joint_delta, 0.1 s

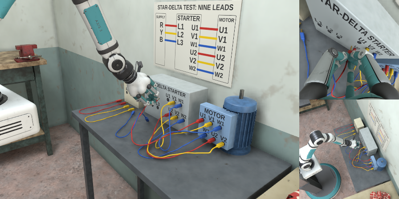R joints -1 32 121 25 -19 92, 667 -29 135, 68 -13 -72, -40 -89 -22, 6, tips 0 -11 142, 5 -3 138, 6 7 140, -2 13 142, -11 -8 142. Torso joints 718. Base. Camera -56 -674 493, 69 63 -35, 68 -74 0

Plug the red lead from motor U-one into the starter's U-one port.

R512507474535513464501t500516489i483507485m485481482r512475479l524514479
